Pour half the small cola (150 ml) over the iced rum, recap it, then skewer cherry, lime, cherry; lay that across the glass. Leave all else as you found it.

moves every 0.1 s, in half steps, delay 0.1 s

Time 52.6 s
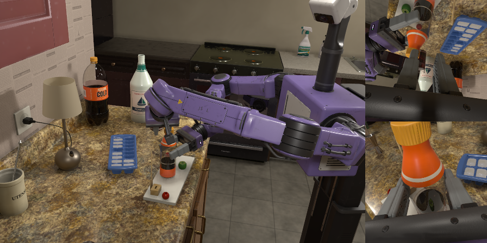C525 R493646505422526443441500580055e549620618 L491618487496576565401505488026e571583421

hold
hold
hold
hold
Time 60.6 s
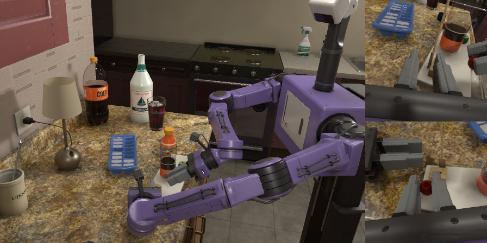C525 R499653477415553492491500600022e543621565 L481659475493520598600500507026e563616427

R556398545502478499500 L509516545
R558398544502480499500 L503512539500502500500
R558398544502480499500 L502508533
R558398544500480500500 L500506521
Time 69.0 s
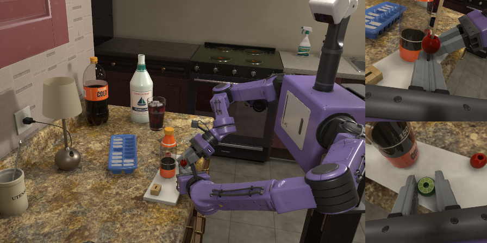C525 R507668520429564472464500593029e552631618 L509655491468521592595500533002e588603400

R506440485
R514406463
R521390443500502500500
R529380427
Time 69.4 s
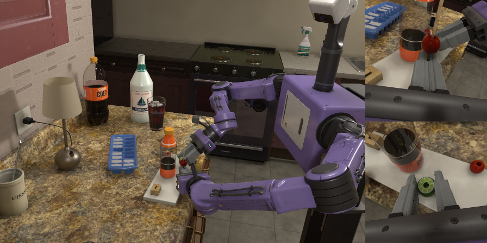C525 R507661518429564472464500593028e550628617 L508655491468521592595500533002e588603400

R531376422500504500500e453434409
R531374419
R532376421
R532376421500502500500
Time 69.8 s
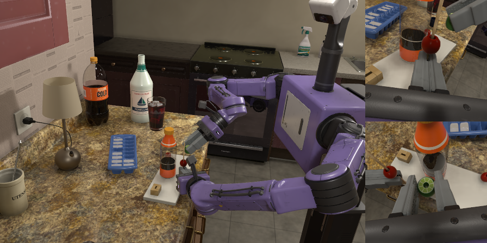C525 R512641505428564474465500594028e542617603 L508655491468521592595500533002e588603400

R531382424
R524414444500502500500
hold
hold
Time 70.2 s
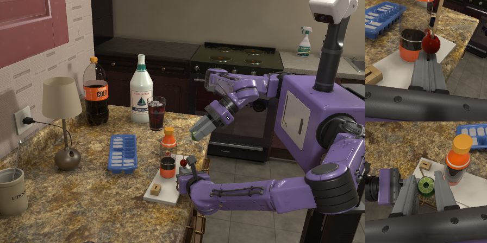C525 R517622493428564474466500594028e540604588 L509655491468521592595500533002e588603400

hold
hold
hold
hold
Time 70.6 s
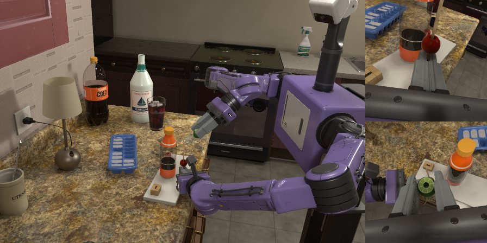C525 R517620492428564475467500594028e540602586 L508655491468521592595500533002e588603400

R475500491
R451502486
R438504482
R445510482
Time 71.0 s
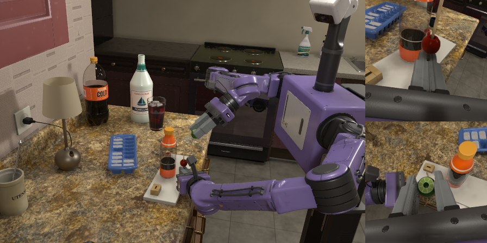C525 R513620491428564475467500594028e540603585 L509655491468521592595500533002e588603400

R464514488
R480516493
R492522498
R498530501
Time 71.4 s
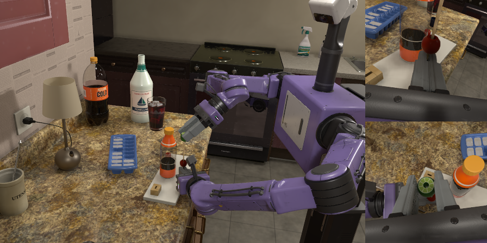C525 R507622488428564475467500594028e540605584 L508655491468521592595500533002e588603400

R500548500
R500562500e501538502
R500570500e502546504
R500570500
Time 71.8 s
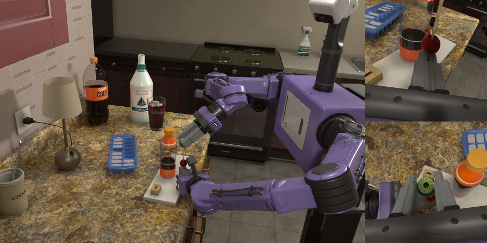C525 R507629488428564475467500594028e539609585 L508655491468521592594499533002e588603400

R500566500
R502556499
R500536500
hold
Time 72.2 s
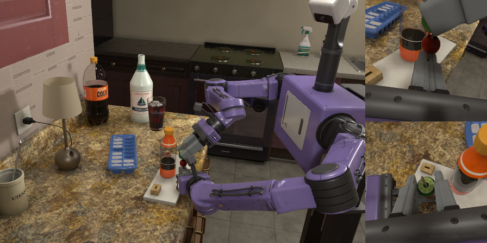C525 R507639488428564475467500594028e540616585 L508655491468521592594499533002e588603400

hold
R500502500
hold
hold
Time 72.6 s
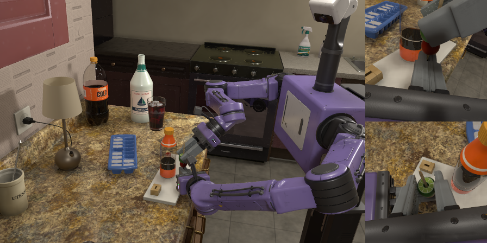C525 R507641488428564474467500594028e540617585 L508655491468521592594499533002e588603400

R499500498500500500516
hold
hold
hold
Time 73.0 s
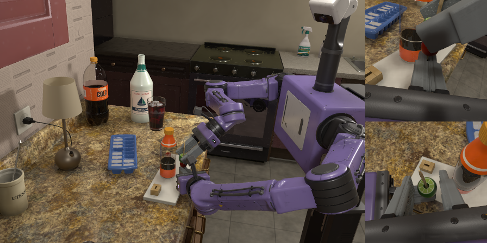C525 R507642488428564475467500594044e540617585 L509655491468521592595500533002e588603400

R507498505
R540492519
R572486541
R583494564
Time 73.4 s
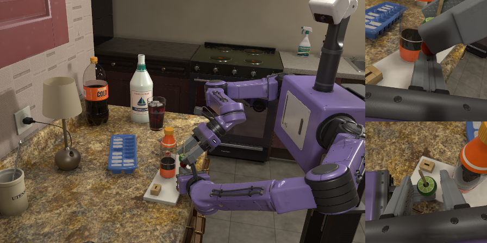C525 R508642489428564475467500594044e540617586 L508655491468521592595500533002e588603400

R566510585500498500494
R518530600
R471542607
R437550611e544550624
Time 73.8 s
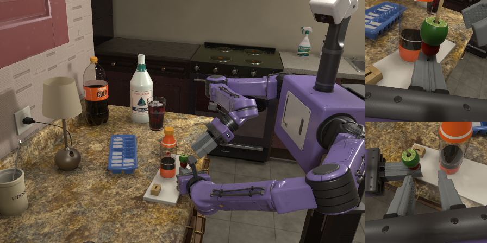C525 R519642500428564473466500594038e541615597 L509655491468521592595500533002e588603400

R427552613500498500500
R427552613
R427552613500498500500
R432554614500498500500
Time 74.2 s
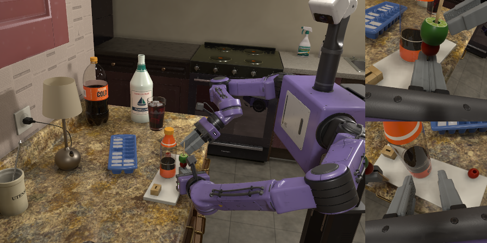C525 R508650518428564473465500594038e549623617 L508655491468521592595500533002e588603400

R437552610
R457538580
R476520545
hold
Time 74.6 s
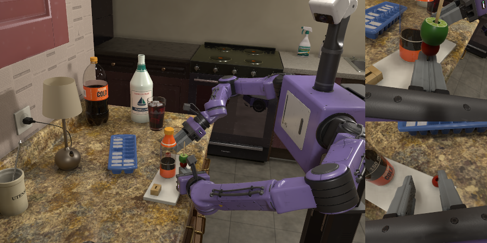C525 R498659536429564472464501593038e560625632 L508655491468521592595500533002e588603400

R499500503
hold
hold
R485522497
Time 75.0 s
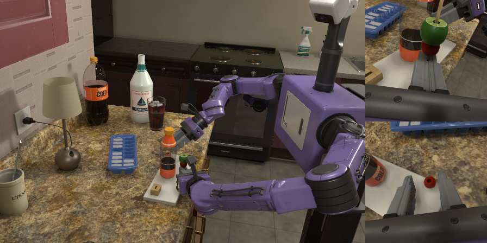C525 R497659538429564472464500593038e561625633 L509655491468521592595500533002e588603400

R473544492
R470554491
R478546494
R489528497
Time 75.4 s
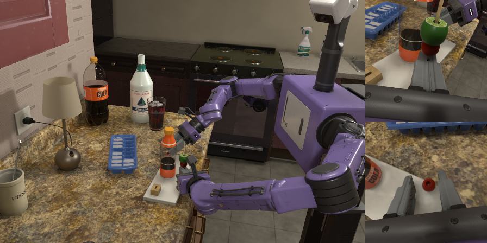C525 R493664537429564472464500593038e560627632 L509655491468521592595500533002e588603400

R495516498
hold
hold
hold
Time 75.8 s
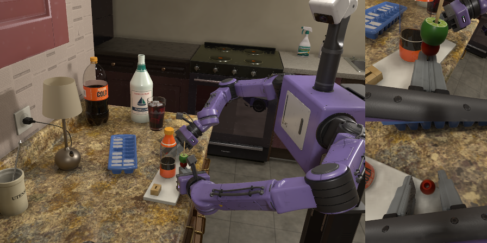C525 R492668536429564472464500593038e560629630 L509655491468521592595500533002e588603400

R500498500500500500483
hold
hold
hold
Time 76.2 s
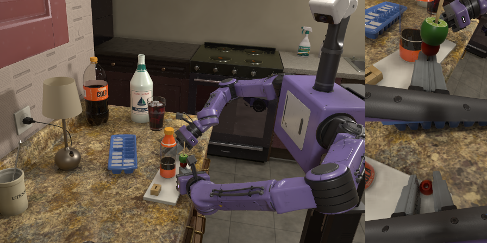C525 R492668536429564472464500593023e560629630 L509655491468521592595500533002e588603400

hold
hold
R508474493500500500495e496496497
R516444482e488488491
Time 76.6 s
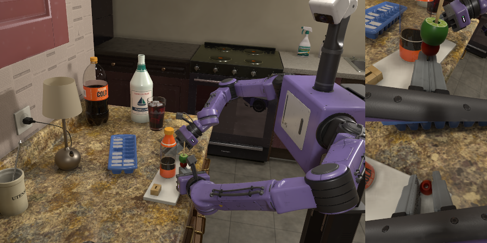C525 R492668536429564472464500593022e560629630 L509655491468521592595500533002e588603400

R535416456
R554406432
R569402413502502499500
R574400405
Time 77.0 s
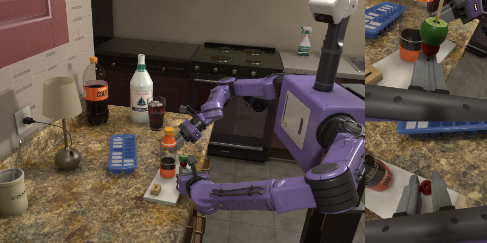C525 R496657531428564472464501593020e557626628 L509655491468521592595500533002e588603400

R573400404
R567400402500502500500
R558400398
R550400391500502500500e455430372
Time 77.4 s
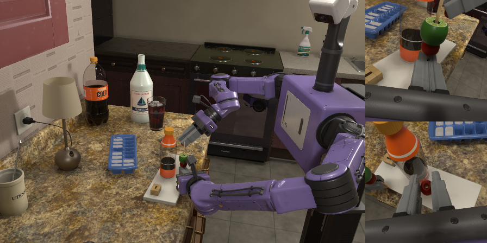C525 R508641516428564473465500594020e546617613 L508655491468521592595500533002e588603400

R543400386500502500500
R537408389500502500500
R527432419
hold
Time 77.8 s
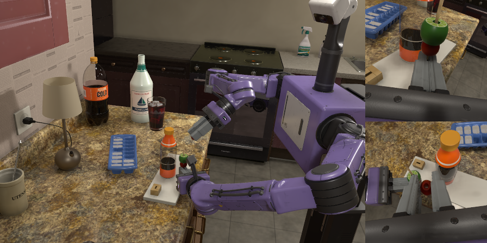C525 R515625498428564474467500594020e540605593 L508655491468521592595500533002e588603400

hold
hold
R499500503
R500500500
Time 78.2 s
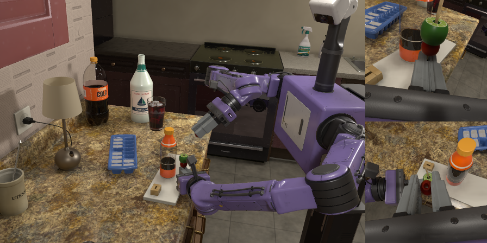C525 R517620492428564474467500594020e540601587 L509655491468521592595500533002e588603400

R488500495
R467498489
R448500485
R443504483
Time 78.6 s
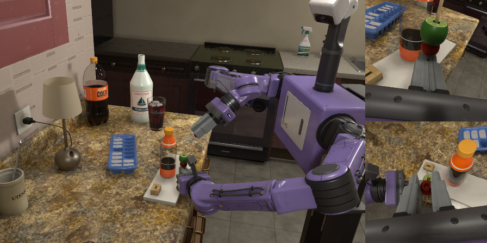C525 R516620491428564474467500594020e540602586 L509655491468521592595500533002e588603400

R454510486
R472514490
R487520493
R496526497
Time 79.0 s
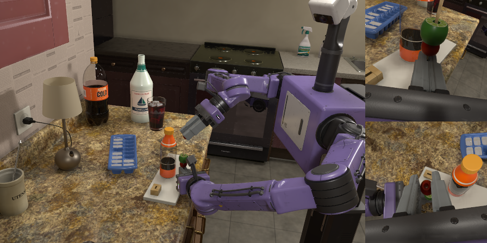C525 R508622489428565474467500594020e540605585 L508655491468521592595500533002e588603400

R497538499
R498556501
R498566501
R500564500
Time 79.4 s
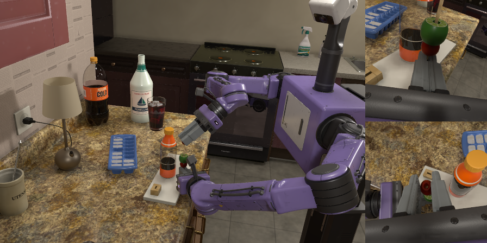C525 R507627489428564474467500594020e539607585 L509655491468521592595500533002e588603400

R502546499
R502526499
hold
hold
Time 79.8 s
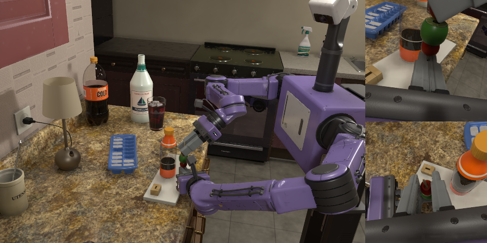C525 R507636488428564474467500594020e540612585 L509655491468521592595500533002e588603400

hold
R500500500500500500517
hold
hold
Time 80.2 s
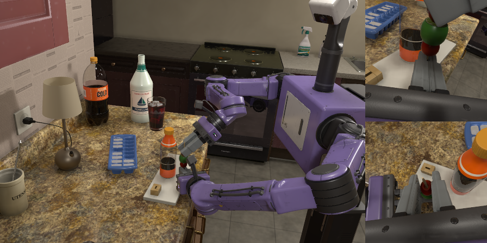C525 R507636488428564474467500594035e540612585 L509655491468521592595500533002e588603400

hold
R500498500501500497500
R498494501507500483500
R498490501511500467500
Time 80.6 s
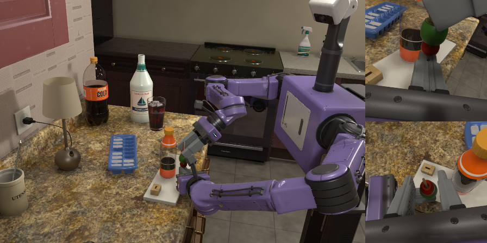C525 R507636488428565475467500594037e540612585 L509655491468521592595500533002e588603400

R500486500515500453500
R503486501516500446500
R504484500518500445500
R504484500518500445500
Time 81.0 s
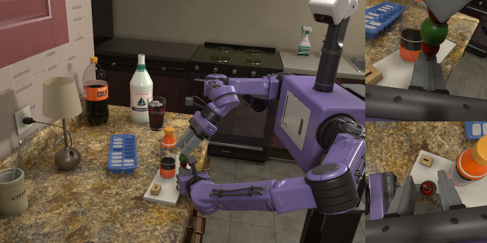C525 R507635488444580480467500594037e540608582 L509655491468521592595500533002e588603400

R504484500518500445500
R504486500515500448500
R504490500511500462500
R503492501505500479463
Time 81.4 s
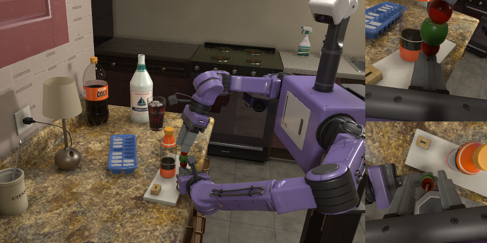C525 R507632488471595489467501594037e541602574 L509655491468521592595500533002e588603400

hold
hold
hold
hold
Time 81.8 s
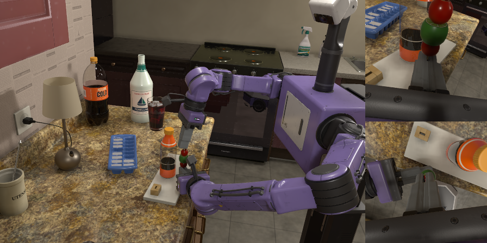C525 R508631489480598491467502594002e541600571 L509655491468521592595500533002e588603400

hold
L500500500500500500527
hold
R500500500
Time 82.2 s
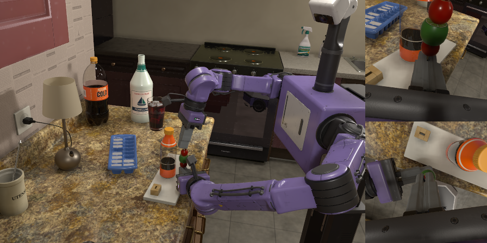C525 R508631489480598492467502594002e541600571 L508655491468521592595500533004e588603400

hold
L505496488
L510490467
R506500511 L517484448
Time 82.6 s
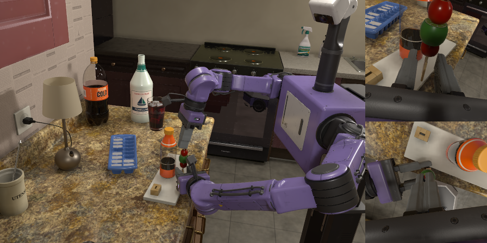C525 R508631489480598491467502594002e541600571 L509655490468521592595500533029e588603400

R514502529500504500500e494512531 L522480436
R523504558501510502500e490520558 L526480434
R528508589500516504500e490522587 L524480435
R526510611499520512500 L520484448500500500500
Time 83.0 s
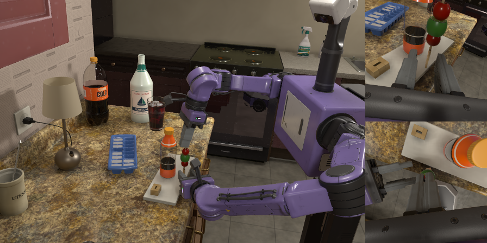C525 R509632492479597492469502595002e540602575 L512652481468521592594500533029e595601397

R517510623497522520500 L512488468
R504508625497522529500 L507494487
R492506623496520539500
R475506618498518547500
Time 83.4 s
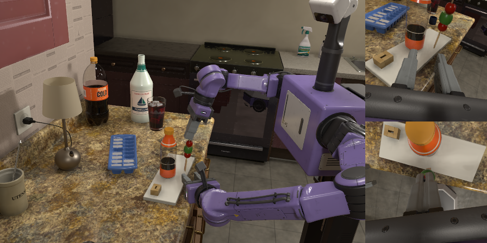C525 R512633510469595493480501598002e540605594 L514650474468521592594500533029e601600394

R462502614498516556500
R452500608498514560500
R445496605499512564500
R439494601498510567500e557530601
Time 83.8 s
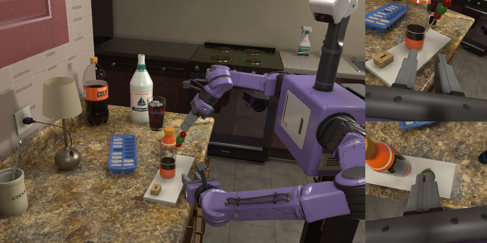C525 R507634529443582495489499599002e545607613 L514650474468521592594500533029e601600394

R435490599498508572500e563536595
R435490599498506572500e571542593
R435486599497504574500
R438486600496502573500
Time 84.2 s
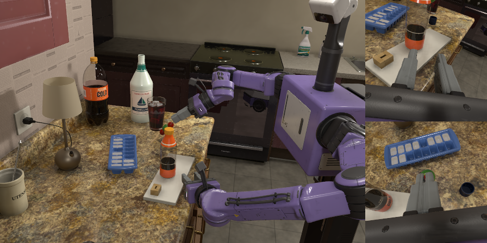C525 R496633546416554497495497600002e555612629 L514650474468521592594500533029e601600394

R442484599497500570500
R451486602497498565500 L500500500
R457488605497496561500
R466488609496494555500
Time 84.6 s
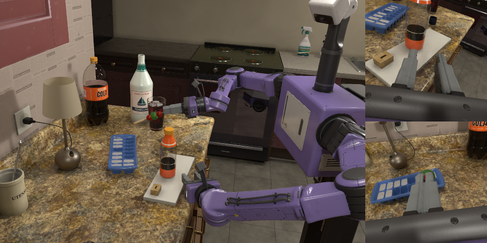C525 R486630562401517497497498600002e569617642 L514650474468521592594500533029e601601394

R475490614495492550500
R487492619495492541500
R500494625496490530500
R513496629496490518500
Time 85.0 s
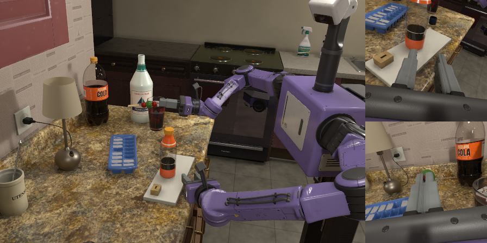C525 R481629580401487493493500600002e583617650 L514650474468521592594500533029e601601394

R526498632498490508500
R532500622499490503500
R535500602500492500500e585458513
R526502570500494500500e560468506
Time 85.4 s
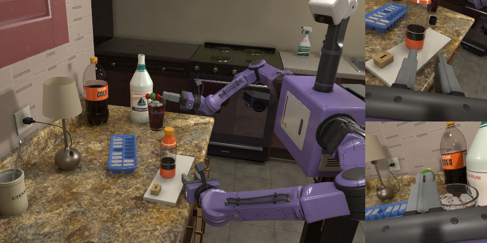C525 R485628603403479487487500599002e603608657 L514650474468521592594500533029e601601394

R516502537e530478502
R506500515
hold
hold
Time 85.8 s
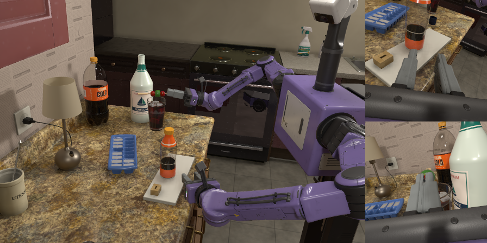C525 R488629610403480485485500599002e607606657 L514650474468521592594500533029e601600394

hold
R500514500
R500528500
R500538500
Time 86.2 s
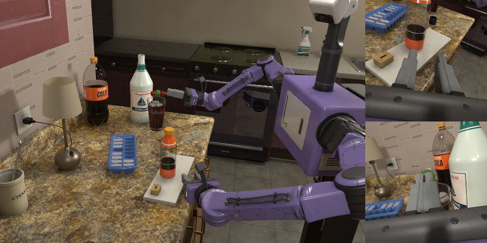C525 R488629610403479485485500599002e607606657 L514650474468521592594500533029e601600394

R500536500
R502530499
R502522499
R502512499
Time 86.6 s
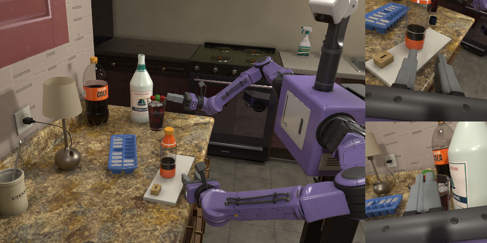C525 R488635610403479485485500599002e604607657 L514650474468521592594500533029e601600394

R500506500
R500504500
hold
hold
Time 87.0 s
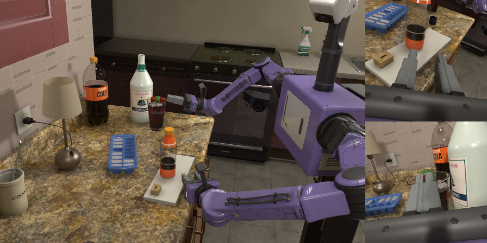C525 R488636610403479485485500599002e604608657 L514650474468521592594500533029e601600394

R500502500500500500528
hold
R500502500
hold
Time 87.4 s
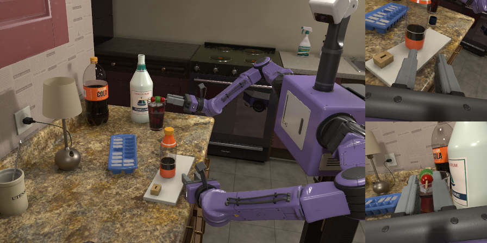C525 R488636610403479485485500599031e604608657 L514650474468521592594500533029e601600394

R512498501
R532496505
R554490512
R570482519
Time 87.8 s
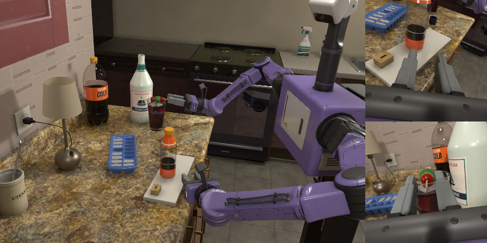C525 R489636610403479485485500599030e605607657 L514650474468521592594500533029e601600394

R576470527500500500530
R581458536e595442490
R569460535e584442486
R545472524e555460488
